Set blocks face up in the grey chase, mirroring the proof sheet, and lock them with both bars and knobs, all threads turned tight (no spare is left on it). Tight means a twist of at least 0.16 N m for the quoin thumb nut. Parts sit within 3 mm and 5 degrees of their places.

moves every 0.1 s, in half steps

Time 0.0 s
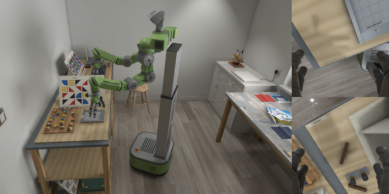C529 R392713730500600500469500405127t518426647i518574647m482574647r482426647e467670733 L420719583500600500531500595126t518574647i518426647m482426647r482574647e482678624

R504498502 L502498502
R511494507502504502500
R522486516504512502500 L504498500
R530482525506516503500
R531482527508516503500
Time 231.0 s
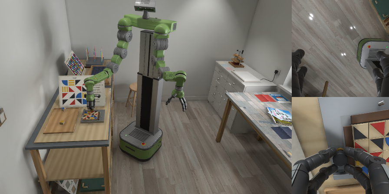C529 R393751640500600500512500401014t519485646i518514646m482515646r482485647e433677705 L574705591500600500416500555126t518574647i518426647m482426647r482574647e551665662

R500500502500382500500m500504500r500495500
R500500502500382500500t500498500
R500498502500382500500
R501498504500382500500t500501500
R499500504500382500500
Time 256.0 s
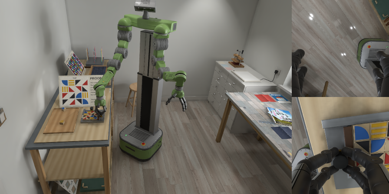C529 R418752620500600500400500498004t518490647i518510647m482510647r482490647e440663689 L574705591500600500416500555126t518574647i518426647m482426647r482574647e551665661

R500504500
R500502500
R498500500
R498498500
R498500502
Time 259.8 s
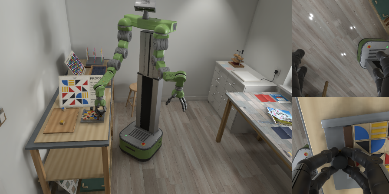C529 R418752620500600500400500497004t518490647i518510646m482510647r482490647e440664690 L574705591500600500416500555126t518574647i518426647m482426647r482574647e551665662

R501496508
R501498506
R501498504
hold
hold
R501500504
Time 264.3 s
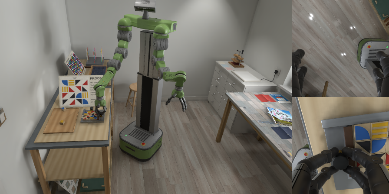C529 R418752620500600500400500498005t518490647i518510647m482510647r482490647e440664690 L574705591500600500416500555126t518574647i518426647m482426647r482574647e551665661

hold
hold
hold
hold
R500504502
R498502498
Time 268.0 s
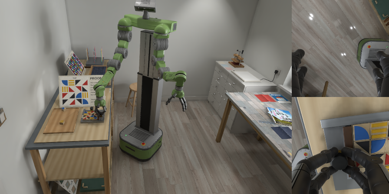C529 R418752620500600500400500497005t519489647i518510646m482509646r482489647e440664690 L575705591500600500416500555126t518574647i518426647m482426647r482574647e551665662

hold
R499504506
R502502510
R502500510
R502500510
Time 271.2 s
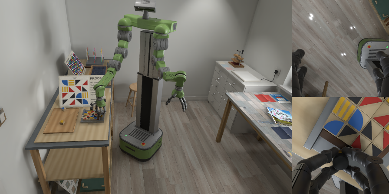C529 R418753620500600500441500581005t518490647i518510647m482511647r482491647e440666690 L574705591500600500416500555126t518574647i518426647m482426647r482574647e552665661

R501502504500620500500
R501502504500620500500
R501502504500620500500
R501502504498620498500
R501502504498618498500
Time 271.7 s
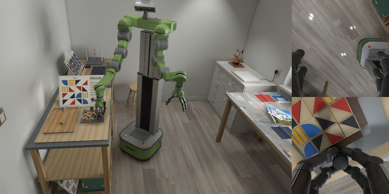C529 R418753620500600499547501588005t518490647i518510647m482510647r482490647e441669691 L574705591500600500416500555126t518574647i518426647m482426647r482574647e552665661

R501502504500620500500
R501502504500620500500
R501502504500620498500
R501502504500620498500
R501502504500620500500
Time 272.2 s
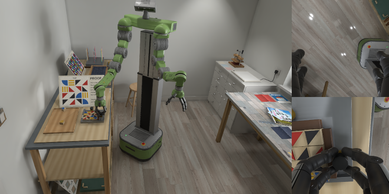C529 R418753620499600499600501496005t518490647i518510646m482510647r482490647e441670692 L574705591500600500416500555126t518574647i518426647m482426647r482574647e551665661

R501502504500618500500
R501502504500618498500
R501502504500620498500
R501502504500620500500
R501502504500620500500
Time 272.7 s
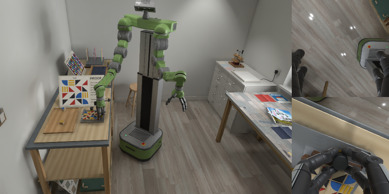C529 R418753620499600500540501409005t518490647i518510646m482510647r482490647e441670691 L574705591500600500416500555126t518574647i518426647m482426647r482574647e551665661

R501500504498618500500
R501496504498614500500i500499500m500499500
R501490504500592498500t500499500i500501500m500501500r500499500
R500488502500518498500t500498500i500501500m500501500r500498500
R500488502500440500500t500497500i500502499m500501499r500497500
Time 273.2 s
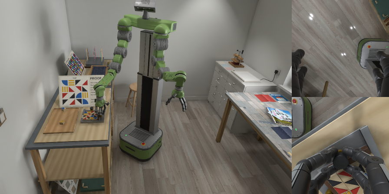C529 R418752620500600500465500406008t518488647i518511647m482512647r482488647e441671692 L574705591500600500416500555126t518574647i518426647m482426647r482574647e551665662

R501492504500398500500t500497500i500502500m500502500r500498500
R501496504500384500500t500495500i500505500m500506500r500495500
R498498502500382500500t500495500i500505500m500507500r500495500
R498500502500382500500i500504500m500505500
R498500502500382500500m500502500
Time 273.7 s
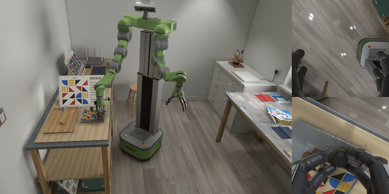C529 R418751620500600500564500423019t518482647i518517647m482518647r482483647e441671692 L574705591500600500416500555126t518574647i518426647m482426647r482574647e551665662

R501500504500382500500
R501498504500382500500i500501500m500499500
R501498504500382500500
R501498504500382500500
R500498502500382500500
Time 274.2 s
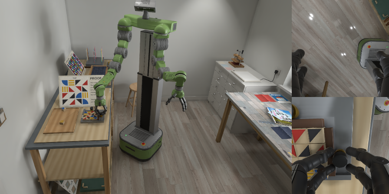C529 R418751620500600500597500523021t518482647i518518647m482518647r482482647e441670692 L574705591500600500416500555126t518574647i518426647m482426647r482574647e551665662

R498498502500380500500
R498498502498382500500
R501500504500382500500
R501498504500382502500
R499496504500382500500
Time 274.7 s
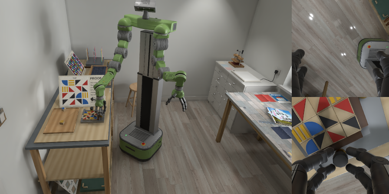C529 R418751620500600500521500598021t518482647i518518647m482518647r482482647e441668692 L574705591500600500416500555126t518574647i518426647m482426647r482574647e551665662

R498498502500382500500e497486494
R500498502500382500500
R501498504500382500500t500504500i500497500m500497500r500504500
R501500504500382500500t500506500i500495500m500494500r500506500
R498502502500382500500t500506500i500495500r500506500
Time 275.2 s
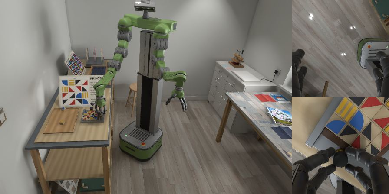C529 R418751620500600500421500561015t518485647i518516647m482515647r482485647e441666691 L574705591500600500416500555126t518574647i518426647m482426647r482574647e551665662

R498502502500390500500t500505500i500495500m500495500r500505500
R501502504500404500500t500503499i500496499m500496499r500505498
R501502504500442500500t500505498i500492497m500492497r500509496e497488494 Le500502498
R501500504500480500500
Rt500504499r500506498
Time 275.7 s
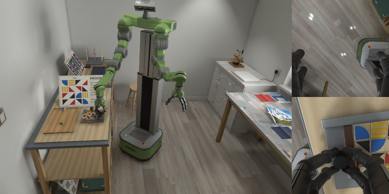C529 R418752620500600500400500498004t519491646i518511646m482509646r482491646e440664690 L574705591500600500416500555126t518574647i518426647m482426647r482574647e551665662

Rt500502500i500496499m500496499r500504499
R498498502498506498500t500502499
R498498502498542498500
R500498502500582500500
R500498502500604500500
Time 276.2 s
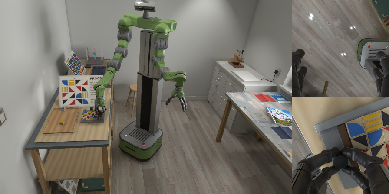C529 R418752620500600500404500529004t519491646i518510646m482509646r482492646e440664690 L574705591500600500416500555126t518574647i518426647m482426647r482574647e551665662

R501498504500614500500
R499498504500618500500t499503499i500495498m500495498r500504498
R501498504498618500500t499504499m500494498r500505498
R501498504498618500500i500495498
R501498504500618500500m500495498
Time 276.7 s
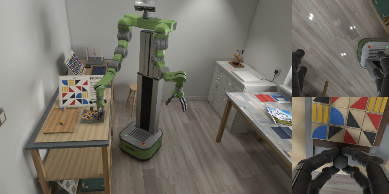C529 R418752620500600499482501598003t519491646i518510646m482509646r482492646e441667691 L574705591500600500416500555126t518574647i518426647m482426647r482574647e551665662

R500498502500618500500t500503499i500496499m500496499r500503499
R500498502500620500500t500502499i500498499m500497499r500502499
R501498504498618500500t500501499m500498499
R501498504498618500500i500498499m500498499r500501499
R499498504500618498500i500499500r500501500
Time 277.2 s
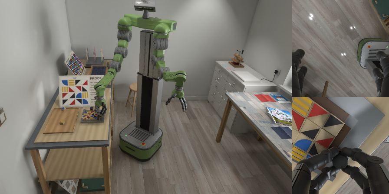C529 R418752620499600499581501559004t519490646i518510646m482509646r482491646e441669692 L574705591500600500416500555126t518574647i518426647m482426647r482574647e551665662

R499498504500618498500t499503499i500497499m500497499r500503499
R499498504500620500500t499505499i500494498m500494498r500506498
R501498504500620500500t500505498
R501498504500618500500t500504499i500495498
R501498504498618500500t500503499i500497499m500496499r500503499
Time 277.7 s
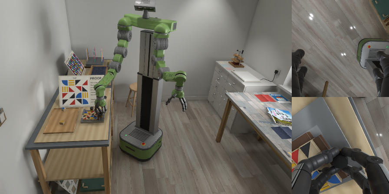C529 R418752620499600500588501453002t519491646i518509646m482509646r482492646e441670692 L574705591500600500416500555126t518574647i518426647m482426647r482574647e551665662

R501498504498618500500t499502499i500498499m500497499r500502499
R501498504500618498500t499501499m500498499
R501498504500618498500i500498499m500498499r500501499
R501496504498618500500t500501500i500499500m500498499
R501494504498612500500t500499500i500501500m500501500r500498500
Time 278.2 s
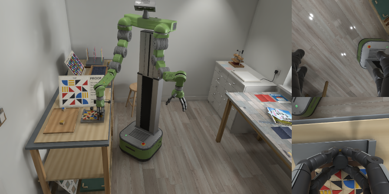C529 R418752620499600500497500400004t519490646i518510646m482510647r482491646e441670692 L574705591500600500416500555126t518574647i518426647m482426647r482574647e551665662

R501490504500590498500t500495500i500505500m500505500r500494500
R500488502500516500500t500492500i500507500m500507500r500491501
R500492502500440500500i500507500m500507499
R499496504500398500500m500504500
R498498502500384500500i500502500m500502500
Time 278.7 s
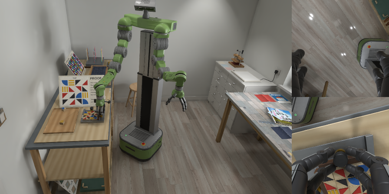C529 R418750620500600500502500400019t519483646i518518647m482517646r482483647e441670692 L575705591500600500416500555126t518574647i518426647m482426647r482574647e551665662

R498498502500382500500r500499500
R498498502500382500500
R501498504500382500500
R501498504500382500500
R501498504500382500500
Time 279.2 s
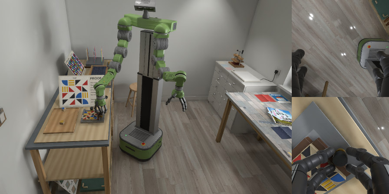C529 R418750620500600500591500458020t519482646i518518647m482518646r482482647e441670692 L574705591500600500416500555126t518574647i518426647m482426647r482574647e551665662

R501498504500382502500
R498498502500382502500
R498500502500382500500
R500498502500382500500
R501498504500382500500
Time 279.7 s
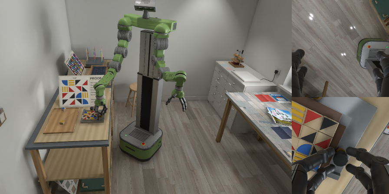C529 R418750620500600500577501564020t519482646i518518647m482518646r482482647e441669692 L574705591500600500416500555126t518574647i518426647m482426647r482574647e551665662

R501498504500382500500
R499498504500382500500
R499498504500382500500
R498498502500382500500
R500500502500382500500
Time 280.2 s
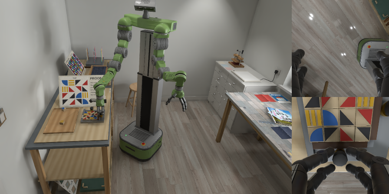C529 R418751620500600500476500597020t519482646i518518647m482518646r482482647e441667691 L574705591500600500416500555126t518574647i518426647m482426647r482574647e551665662

R500498502500382500500t500503500i500497500m500498500r500503500
R501498504500382500500t500505500i500495500m500495500r500505500
R501502504500384500500r500505500
R498502502498390500500t500505500i500495500m500495500r500506500
R498502502498402500500t500501500i500499500m500499500r500502500
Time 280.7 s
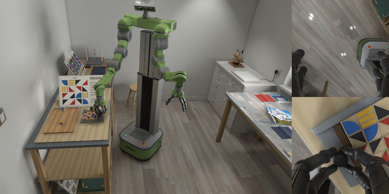C529 R418751620500600500403500524010t519488646i518513647m482513647r482487647e440665691 L574705591500600500416500555126t518574647i518426647m482426647r482574647e551665662

R501500504500442500500t500504498i500493497m500494497r500507497
R501500504500480500500t500505498i500492497m500492497r500508496
Rt500504499i500494498m500494498r500506498
Rt500501499i500497499m500497499r500503499
R501498504500508500500
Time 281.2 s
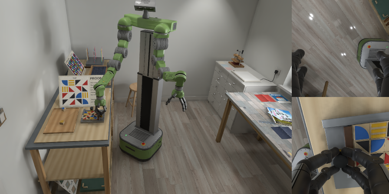C529 R418751620500600500400500497003t519491645i518510645m482510645r482491645e440665690 L574705591500600500416500555126t518574647i518426647m482426647r482574647e551665662

R501498504500544500500t500501499i500497499
R500498502500582500500t500502500
R501498504500604500500m500497499
R501498504498614500500t500503500i500496499m500496499r500504499
R501498504498618500500m500495498
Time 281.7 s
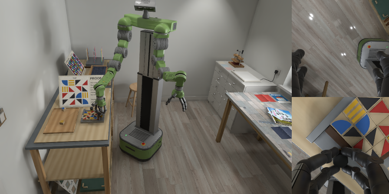C529 R418751620500600500425500566003t519491646i518509645m482510645r482491645e441667691 L574705591500600500416500555126t518574647i518426647m482426647r482574647e551665662

R501498504500618498500i500495498m500494498r500505498
R501498504500618498500t499504498i500494498r500506498
R501498504500618500500
R501498504500618500500
R501498504500618500500
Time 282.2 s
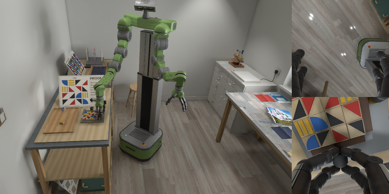C529 R418751620500600500526500596002t519491646i518508646m482509645r482492646e441668692 L574705591500600500416500555126t518574647i518426647m482426647r482574647e551665662

R501498504500618500500
R500498502498618500500
R500498502498620500500
R501498504500620500500
R501498504500618498500
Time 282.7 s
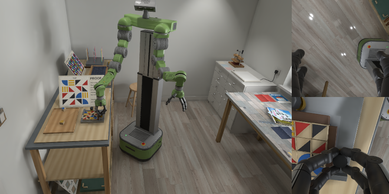C529 R418751620499600500598501518001t519491646i518508645m482509645r482492646e441670692 L574705591500600500416500555126t518574647i518426647m482426647r482574647e551665662

R500498502500618498500
R501498504500618500500
R501498504500618500500
R501498504498618500500
R501498504498618500500
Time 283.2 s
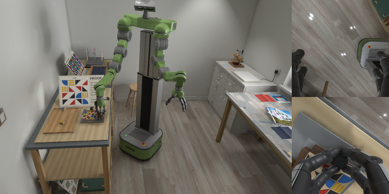C529 R418751620499600500559501419001t519491646i518508645m482509645r482492646e441670692 L574705591500600500416500555126t518574647i518426647m482426647r482574647e551665662

R501498504500618498500
R501496504500616498500r500505498
R501496504498610500500t500501500i500499499m500498499r500502499
R501496504498590500500t500495500i500505500m500504500r500495500
R501494504500518500500t500491501i500509501m500508501r500491501
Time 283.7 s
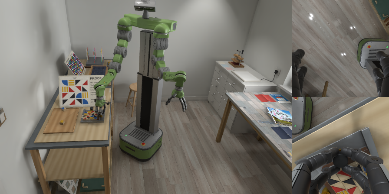C529 R418751620499600500462500407004t519490646i518510646m482510646r482491646e441671692 L574705591500600500416500555126t518574647i518426647m482426647r482574647e551665662

R500492502500440500500t500491501i500509501m500508501r500490501
R498494502500398500500i500507501m500507501r500492501
R499498504500386500500t500499500i500503500m500503500r500497500
R498498502500382500500
R498500502500382500500i500499500
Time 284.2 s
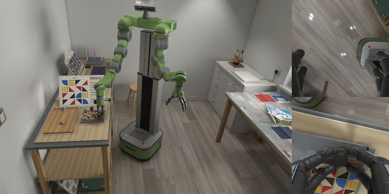C529 R418751620500600500545500411021t519482647i518519647m482518646r482482647e441671692 L574705591500600500416500555126t518574647i518426647m482426647r482574647e551665662

R500498502500382500500
R501498504500382502500
R501500504500382502500
R501498504500382500500
R498496502500382500500
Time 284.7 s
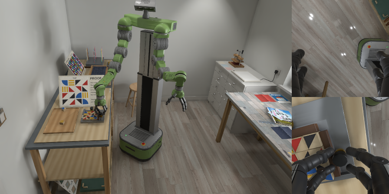C529 R418751620499600499600501502020t519482647i518518647m482518646r482482646e441670692 L574705591500600500416500555126t518574647i518426647m482426647r482574647e551665662

R498498502500382500500
R501500504500382500500
R501498504500382502500
R501498504500382502500
R500498502500382500500
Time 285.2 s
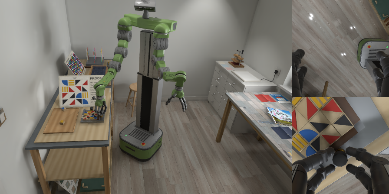C529 R418751620499600500542501591020t519482647i518518647m482518646r482482646e441669692 L574705591500600500416500555126t518574647i518426647m482426647r482574647e551665662

R498498502500382500500
R498498502500382500500
R498498502500382500500
R498498502500382500500t500503500i500497500m500498500r500503500
R501500504500384500500t500505500i500495500m500496500r500505500
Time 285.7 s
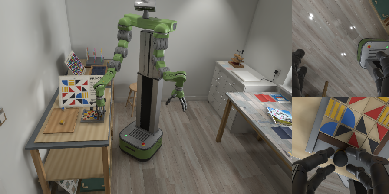C529 R418751620500600500436500577019t519483647i518517647m482518646r482482646e440667691 L574705591500600500416500555126t518574647i518426647m482426647r482574647e551665662

R501500504500384500500t500505500i500495500
R501502504500390500500t500505500i500495500m500496500r500505500
R500502502500402500500i500496500m500496500r500504500
R501502504500440500500m500496500
Rt500502499i500497499m500498499r500502499
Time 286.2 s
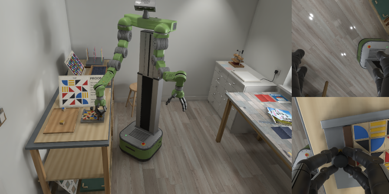C529 R418752620500600500400500499006t519490647i518511647m482512646r482488647e440665690 L574705591500600500416500555126t518574647i518426647m482426647r482574647e551665662

R499498504t500505498i500492497m500494498r500507497
hold
R501498504500506500500t500505498i500491496m500493497r500508497
R501498504498538500500t500506498i500490496m500493497r500508497
R501498504498572500500r500508497
